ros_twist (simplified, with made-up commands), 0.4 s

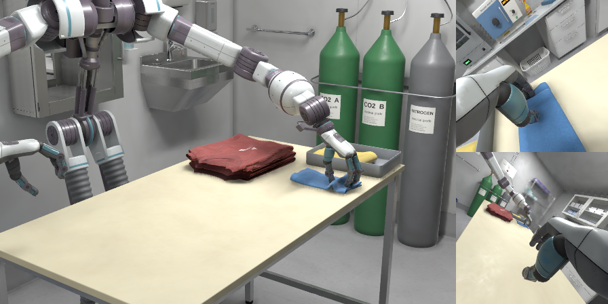R 576 -609 183, 18 46 -87, 30 81 50, 60, tips 21 18 153, 30 98 155, 6 98 155. L 924 306 27, 1 0 -100, -100 -9 -1, 42, tips 21 -30 153, 29 -90 155, 6 -95 154. Base. Camera 2035 -1505 764, -64 71 -29, 74 67 0

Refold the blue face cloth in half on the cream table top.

right_twist: {linear: {x: 0.000, y: 0.000, z: 0.000}, angular: {x: 0.00, y: 0.00, z: 0.00}}
right_gripper: {position: 0.060}
right_thumb: {thumb_x: 0.000, thumb_y: 0.000, thumb_z: 0.000}
right_index: {index_x: 0.000, index_y: 0.000, index_z: 0.000}
right_middle: {middle_x: 0.000, middle_y: 0.000, middle_z: 0.000}
left_twist: {linear: {x: -0.001, y: 0.001, z: 0.050}, angular: {x: 0.00, y: 0.00, z: 0.00}}
left_gripper: {position: 0.045}
left_thumb: {thumb_x: 0.000, thumb_y: 0.009, thumb_z: 0.000}
left_index: {index_x: 0.000, index_y: -0.004, index_z: -0.001}
left_middle: {middle_x: 0.000, middle_y: 0.003, middle_z: -0.001}
cmd_vel: {linear: {x: 0.000, y: 0.000}, angular: {z: 0.000}}
